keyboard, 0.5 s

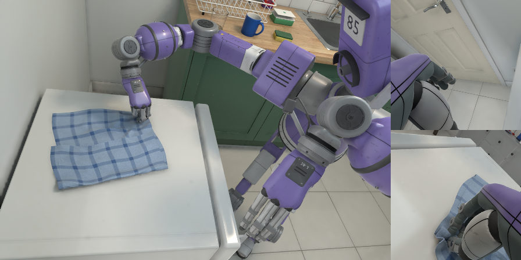R -38 647 646, 2 100 -1, 52 -2 -85, 0, tips 16 45 121, 23 56 124, 6 55 124, -10 43 56. L 234 441 251, 0 100 0, 61 0 79, 96, tips 15 12 123, 21 -106 124, 4 -106 125, -13 -107 122. Camera 1510, 17 71 69, 97 -23 0

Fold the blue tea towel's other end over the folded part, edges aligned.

R> d5 r38 s8 thumb 0 1 0 index -1 -2 0 middle 1 -2 -1
